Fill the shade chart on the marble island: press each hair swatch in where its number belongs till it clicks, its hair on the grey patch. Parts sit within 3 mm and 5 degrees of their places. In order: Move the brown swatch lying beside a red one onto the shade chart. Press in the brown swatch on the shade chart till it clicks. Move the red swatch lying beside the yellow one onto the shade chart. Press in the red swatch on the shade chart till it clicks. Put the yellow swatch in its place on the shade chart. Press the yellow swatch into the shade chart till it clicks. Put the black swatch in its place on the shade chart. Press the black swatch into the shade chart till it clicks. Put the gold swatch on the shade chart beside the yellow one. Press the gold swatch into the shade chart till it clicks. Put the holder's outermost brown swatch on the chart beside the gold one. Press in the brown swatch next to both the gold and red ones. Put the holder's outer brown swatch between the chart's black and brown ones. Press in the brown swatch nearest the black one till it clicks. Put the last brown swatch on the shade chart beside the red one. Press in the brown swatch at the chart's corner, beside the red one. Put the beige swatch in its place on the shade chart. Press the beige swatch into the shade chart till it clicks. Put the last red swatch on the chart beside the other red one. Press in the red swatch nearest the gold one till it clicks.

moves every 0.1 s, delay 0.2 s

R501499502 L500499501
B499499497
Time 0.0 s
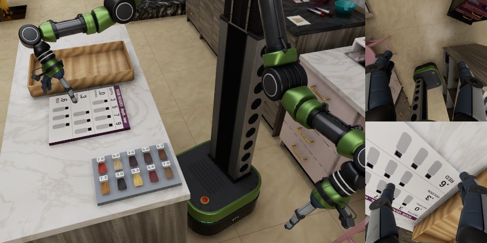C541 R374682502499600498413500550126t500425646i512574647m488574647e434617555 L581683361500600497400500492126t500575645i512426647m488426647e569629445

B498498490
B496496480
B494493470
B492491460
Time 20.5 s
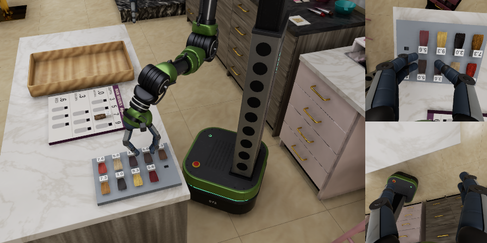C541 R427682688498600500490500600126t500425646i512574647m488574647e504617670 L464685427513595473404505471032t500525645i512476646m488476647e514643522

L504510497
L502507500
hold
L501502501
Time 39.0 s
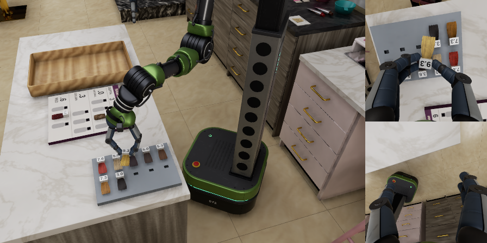C541 R427682688498600500490500600126t500425646i512574647m488574647e504617670 L447683428503595470400503498021t500519645i512481647m488480646e508641517

L479497526501523503500
L478498526501523502500
L478498526500523501500
L477499526499523500500
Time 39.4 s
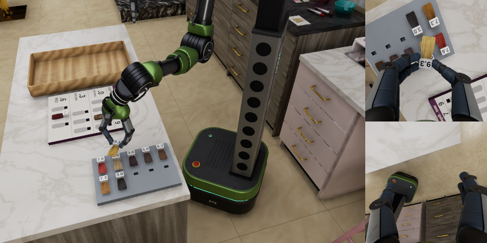C541 R427682688498600500490500600126t500425646i512574647m488574647e505617670 L439682437492595471403500526021t500519645i512481647m488480646e509642519

L477499527499523499500
L476499527499522498500
L476499527499522498500
L476499528499522498500
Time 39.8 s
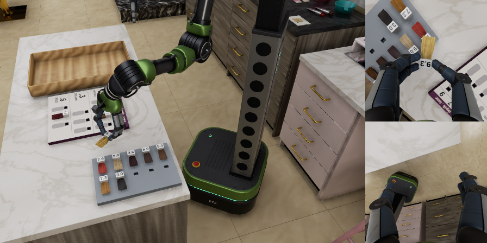C541 R427682688498600500490500600126t500425646i512574647m488574647e505617670 L430682446485595473414501552021t500519645i512481647m488480646e507641519

L477499528499523498500
L477500528499523498500
L477501527499523499500
L477502527499522499500
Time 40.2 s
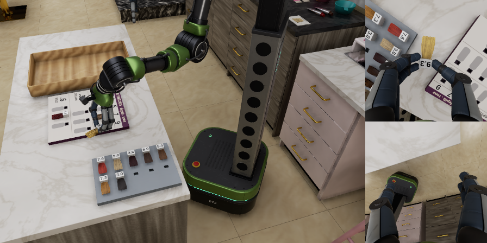C541 R427682688498600500490500600126t500425646i512574647m488574647e505617670 L421682456480595476432504573021t500519645i512481647m488480646e503641519

L477503526499522499500
L478504524499521500500
L481507522500519500500
L483511521500513500500
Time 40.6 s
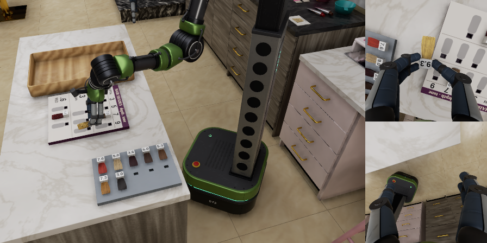C541 R427682688498600500490500600126t500425646i512574647m488574647e505617670 L412683466476595480454507589021t500519645i512481647m488480646e499639518

L484514519
L489515514
L495514508
L499509503
